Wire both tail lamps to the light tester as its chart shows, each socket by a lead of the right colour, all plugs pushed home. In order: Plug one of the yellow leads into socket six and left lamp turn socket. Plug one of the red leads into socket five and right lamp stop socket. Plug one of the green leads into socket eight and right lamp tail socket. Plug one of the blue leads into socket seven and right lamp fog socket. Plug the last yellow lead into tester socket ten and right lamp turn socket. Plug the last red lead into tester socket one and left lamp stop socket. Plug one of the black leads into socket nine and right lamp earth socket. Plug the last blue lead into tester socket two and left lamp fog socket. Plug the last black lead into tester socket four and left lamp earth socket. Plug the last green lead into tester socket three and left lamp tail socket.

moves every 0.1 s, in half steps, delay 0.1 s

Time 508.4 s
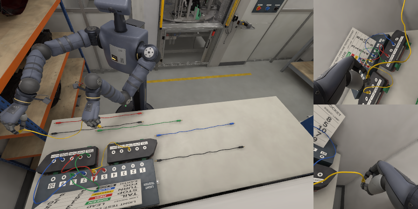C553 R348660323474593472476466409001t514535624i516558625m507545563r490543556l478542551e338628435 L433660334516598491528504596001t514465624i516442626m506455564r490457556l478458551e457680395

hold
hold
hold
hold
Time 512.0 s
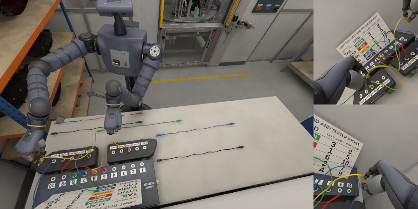C553 R387662291502594467477468408001t514535624i516558625m507545563r490543556l478542551e351632399 L454662327492599492497507600001t514465624i516442626m506455564r490457556l478458551e477682393

R487514495497518468500 L444514507495494530500e515522513
R484514493499518467500 L444516507495496530500e518522514
R484514493499516469500 L445516509497496531500e518520514
R487514495499516469500 L445514509497496531500e520520514
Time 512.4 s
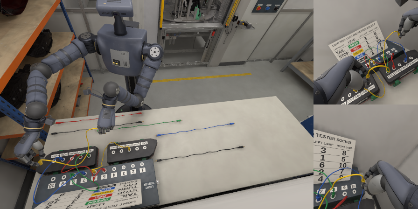C553 R385665289520591464458475413001t514535624i516558625m507545563r490543556l478542551e350637401 L441665328471595489491509599001t514465624i516442626m506455564r490457556l478458551e480687396

R488516494499518469500 L445516509497494530500e521520512
R488514493499518469500 L446516506497494530500e523518511
R490524492498514474500 L453520501496496526500e525518511
R493534487497512480500 L464526494497498521500t502490497e525514509
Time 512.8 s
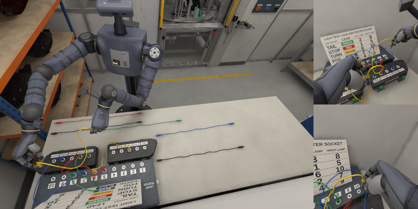C553 R382668288536584459442486420001t514535624i516558625m507545563r490543556l478542551e349641402 L427668330450586485485508598001t514465624i516442626m506455564r490457556l478458551e485691398

R498552482499508488500 L480534484499498513500e533510501
R505562476501504494500 L495538477499500506500t502491498m500500499e539504493
R504570474 L504540472e542500488
R505568476t501509497 L506536474e542498484
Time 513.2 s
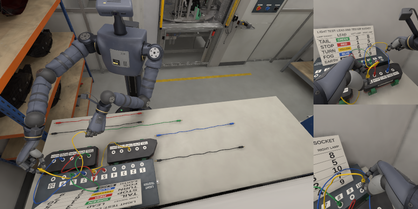C553 R382678284542580457436492424001t514535624i516558625m507545563r490543556l478542551e352647401 L422675327442580483483508598001t514465624i516442626m506455564r490457556l478458551e492693399

R505556485t501511496i501491497 L506526480e532496486
R502544491t501509497i501493498 L503516487e522496491
R499526496t501507498 Le511496495
R500514500
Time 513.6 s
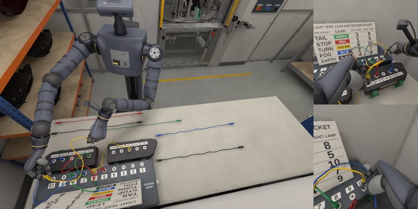C553 R383691280542580457436492424001t514536624i516559626m507545563r490543556l478542551e359651398 L423682322442580483483508598002t514465625i516442626m506455563r490457556l478458551e499692396

hold
hold
hold
hold
hold
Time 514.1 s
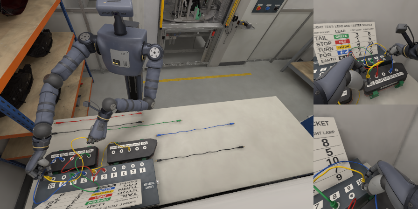C553 R382693280542580456436492424001t514536624i516559626m507545563r490543556l478542551e359652398 L423682322442580483483508598002t514465625i516442626m506455563r490457556l478458551e499692396

R500498500
hold
R500498500
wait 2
R500502502
R501506504
R501510504
R500512502
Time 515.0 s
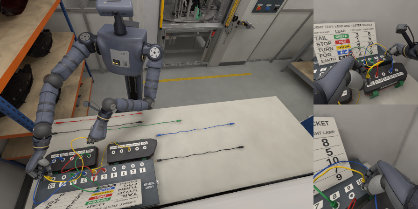C553 R383694280542580456436492424001t514536624i516559626m507545563r490543556l478542551e359652398 L423682322442580483483508598002t514465625i516442626m506455563r490457556l478458551e499692396

R502510501
R502508500 Lt500490497m500500501
hold
hold
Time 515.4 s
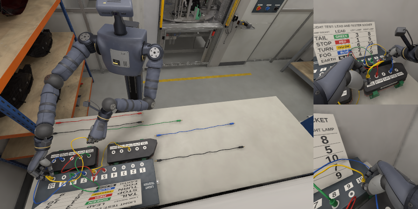C553 R383696280542580456436492424001t514536624i516559626m507545563r490543556l478542551e360654398 L423682322442580483483508598001t514465625i516442626m506455563r490457556l478458551e499692396

hold
R500504502t501509497i501491497m500500501r499500501
R500508502t501515495i502486495
R500512500t502516494i503484494
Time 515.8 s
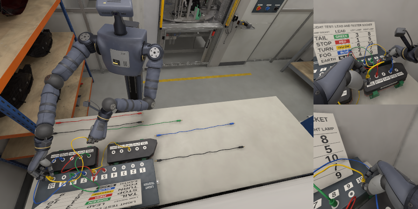C553 R383696280542580456436492424001t514536624i516559626m507545563r490543556l478542551e360654398 L423682322442580483483508598001t513465624i516442626m506455564r490457556l478458551e499692396

R500516500t502516494m500500499r500500499
R500522502t502520492i503481492
R500526500t502523491i504477490 Lt502491497
R500526500t503525489i505473487
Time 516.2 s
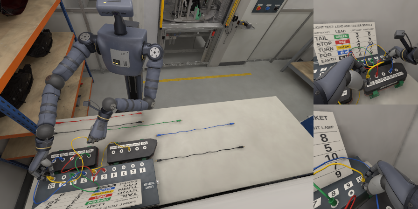C553 R383698280542579456436491424000t514537623i516558625m507545563r490543556l478542551e360655399 L423681322442580483483508598001t513465624i516442626m506455564r490457556l478458551e499692396

R500530500502500500500t504528487i506471485 L500502498
R500532500t504531485i507468483
R502532500t504533483i507467481
R502532500
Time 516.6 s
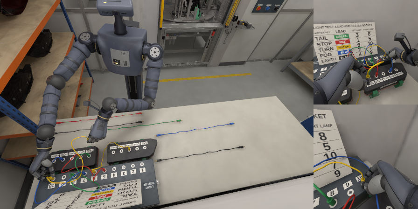C553 R382699280542579455436491424000t517537623i516558625m507545563r490543556l478542551e361656399 L423681323442579483483508598001t513465624i516442626m506455564r490457556l478458551e499692396

Ri507467482
hold
hold
R504520499
R502514500t503532484
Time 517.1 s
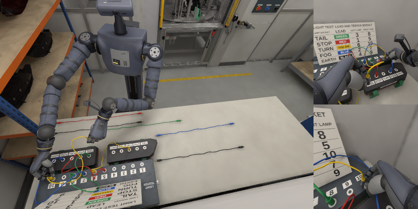C553 R382700280542579455436491424000t517538623i516557625m507545563r490543556l478542551e361656399 L423681323442580483483508598001t513465624i516442626m506455564r490457556l478458551e499692396

R502506500502500500500t501524489i505475488m500500502r500499502l500499501
R502498500500500500500t499508497i501491496m499500505r500498506l500499503
R500494500t498496500i499503500m499498508l501497506
R500490500t499494501i500505501m500499508r500499507l501498507
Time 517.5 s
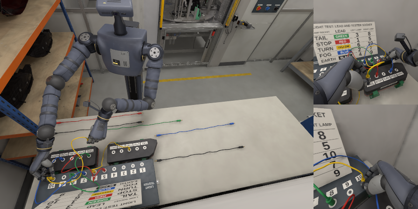C553 R382700280542579455436491424000t516536624i516558625m506544566r490541560l478540553e360656399 L423682322442580483483508598001t513465624i516442626m506455564r490457556l478458551e499692396

R499484502t499494501r500499505
R495480505t500497500i500502500r500499503 Lt503490498i501507498
R490470510m500500502r500500501 L496500499e505496495
R485460514500500502500t500501500 L488502493500502500500e511488485
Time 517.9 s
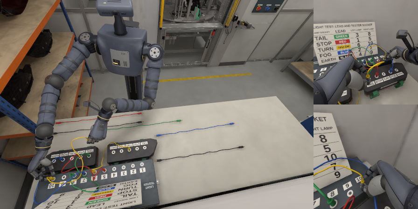C553 R382696281542579455436491424007t515531624i516562625m507544573r490540566l479539559e359655399 L423682322442580483483508598001t514465625i516442626m506455564r490457556l478458551e499692396

R484456518502498508500 L471504482500510500500e513474468
R484458520505494513500e471468509 L454508470500516500500e512458454
R482464521508494519500 L434510456500522502500t501490497i501509497e501440444
R480468521509494522500 L424512448500526502500t501488496i502511496m500500499e476438450
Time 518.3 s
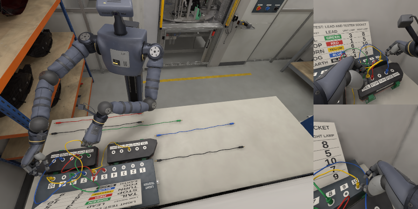C553 R378687285537583458438488422007t515532624i516563625m507543574r490540566l479539559e352651402 L414683317441580488492508599001t515465625i516442626m506455564r490457556l478458551e501686389

R481474523512492524500 L427516451500526500500t501487495i502513496
R475476526512490526500 L438518461500522500500t502485494i502514495
R473482533513490530500 L457520473499516502500t503483494i503516494
R470486538513490530500 L476522483499512502500t503482493i503517493
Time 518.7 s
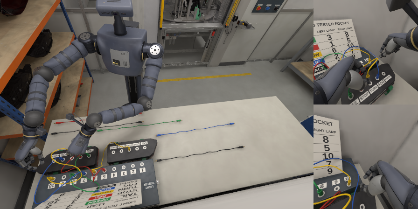C553 R372682291522592467446484417006t515532624i516563625m507543574r490540566l479539559e348644403 L400687308440580500509507599001t514464624i516442626m506455563r490457556l478458551e493675381

R472490537513490530500 L488526491498510500500
R473492533511492528500 L492528492500508500500t502484495i502514495
R481496523509494521500 L495528495t501490497i501509497
R489498515507496513500 L495526497500502500500t501492498i501508498e503498497
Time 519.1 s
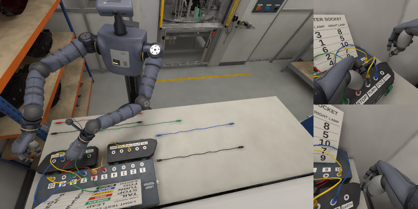C553 R365680299503597476455480413006t515532624i516563625m507543574r490540566l479539559e343640407 L397693306439579504516507598001t514464624i516442626m506455563r490457556l478458551e490673380

R494498508503498505500 L498520499e507494494
L502512500e509496496
Lt502490497i502509497e506498499
L500502500
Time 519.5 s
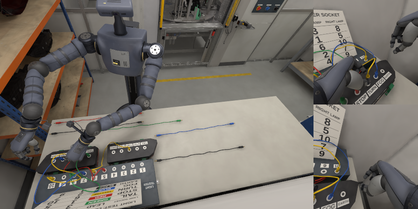C553 R364680300500598479457481412006t515532624i516563625m507543574r490540566l479539559e342639407 L396697305440580504517508598001t514465625i516442626m506455563r490457556l478458551e491672380

hold
hold
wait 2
L502502501
L503506503
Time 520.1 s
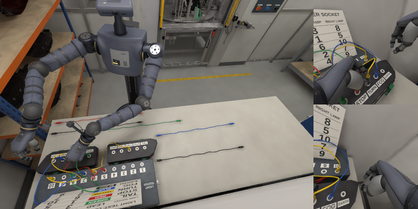C553 R364680300500598479457481412006t515532624i516563625m507543574r490540566l479539559e342639407 L396697305440580504517508598001t514465625i517442626m506455563r490457556l478458551e491672379

L503510503
L501512504
L501512504
L500510502
